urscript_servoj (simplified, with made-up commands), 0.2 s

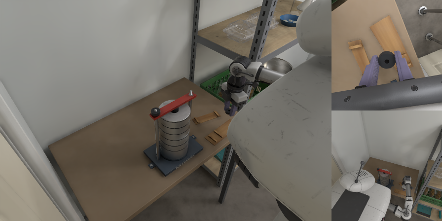R joints 104 91 -88 122 -87 91 -59, 539 -278 108, 0 1 -100, -97 23 0, 31. Torso joints 675. Base. Camera 116 394 809, 58 -44 -68, -62 -79 -2
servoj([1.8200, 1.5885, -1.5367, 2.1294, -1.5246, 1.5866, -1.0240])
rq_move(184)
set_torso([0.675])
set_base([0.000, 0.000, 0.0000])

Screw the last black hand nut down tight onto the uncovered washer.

servoj([1.7963, 1.6150, -1.4881, 2.1425, -1.4765, 1.6144, -1.1488])
rq_move(255)
set_base([0.000, 0.000, 0.0001])
